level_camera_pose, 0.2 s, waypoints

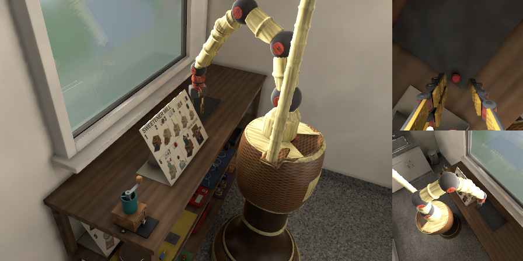R 38 931 1477, 0 100 0, 96 0 26, 41. Base. Camera 1823, 2 58 81, 100 -4 0
R510733619500600500596500526041 B500500500

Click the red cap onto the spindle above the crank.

R509734619500600500596500526041
